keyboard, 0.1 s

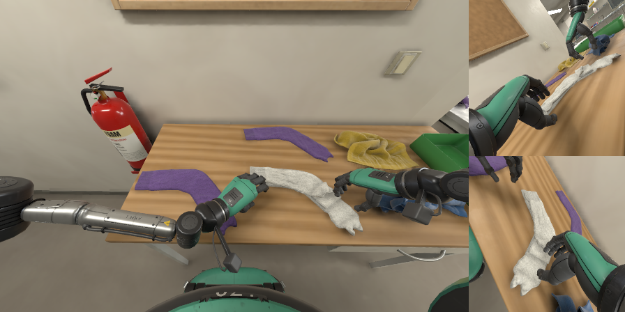R 327 420 200, 5 100 -7, -51 8 85, 40, tips 15 20 124, 21 75 125, 4 74 125, -13 75 122, -28 77 109. L 69 432 217, 46 79 39, -59 61 -53, 44, tips 15 -17 125, 21 -76 125, 4 -76 125, -13 -76 121, -28 -79 109. Base. Head 0 43. Camera 1316, 0 75 66, 100 0 0

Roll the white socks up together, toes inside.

R> d4 f6 s6 i1 j1 L> x1
